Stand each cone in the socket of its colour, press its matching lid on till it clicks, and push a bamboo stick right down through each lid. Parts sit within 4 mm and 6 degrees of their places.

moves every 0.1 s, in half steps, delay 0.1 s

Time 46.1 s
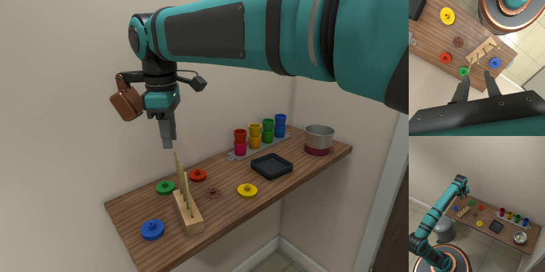C525 R471562381501600501487501401033

R443576429498518500500
R459608447498514500497
R471624464500510502497
R484632477500506502500
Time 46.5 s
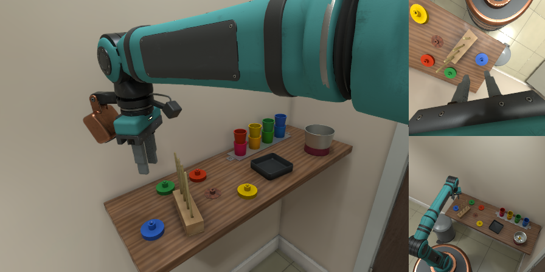C525 R461572368501600500476500403030

R492628486501504502500
R495612491
R498588494
R499560496
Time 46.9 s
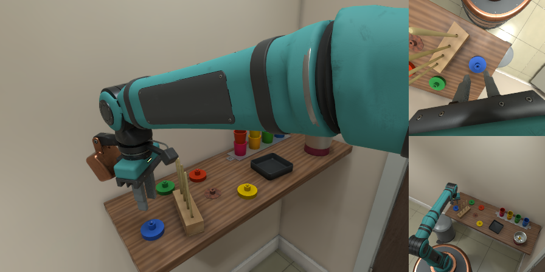C525 R458593365500600500473500404030

R501538498
hold
R502508499
hold
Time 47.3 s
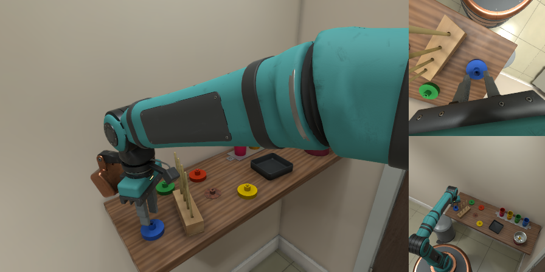C525 R458602365500600500473500404030

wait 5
R502498499
hold
hold
R502504499
R502512499
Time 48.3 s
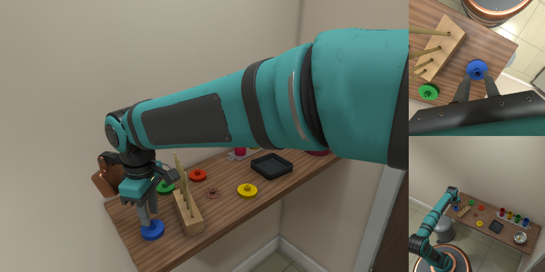C525 R458602365500600500473500404030

R502522499
R501528498
R501528498
R501522498500500500494
